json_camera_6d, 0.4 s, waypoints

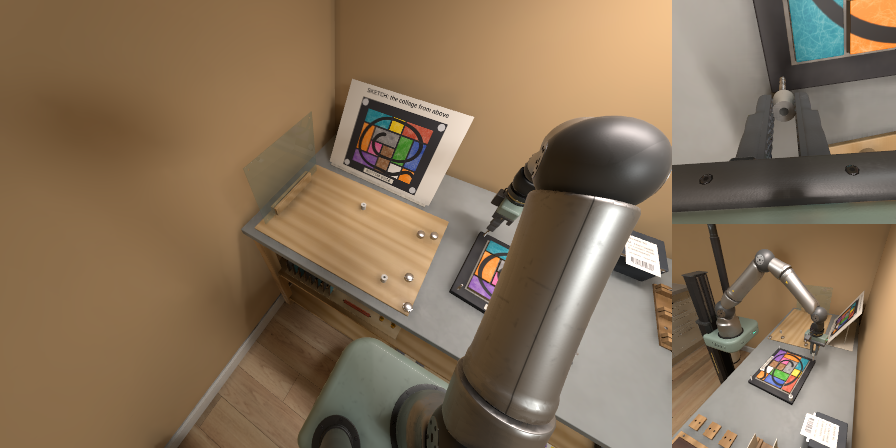R 467 2 740, 0 57 82, -66 62 -43, 16. Base. Camera 690, 0 -57 -82
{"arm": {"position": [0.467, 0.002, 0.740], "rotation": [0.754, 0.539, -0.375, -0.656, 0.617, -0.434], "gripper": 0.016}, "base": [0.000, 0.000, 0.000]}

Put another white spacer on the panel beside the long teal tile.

{"arm": {"position": [0.469, 0.003, 0.741], "rotation": [0.760, 0.533, -0.372, -0.650, 0.623, -0.435], "gripper": 0.000}, "base": [0.000, 0.000, 0.000]}
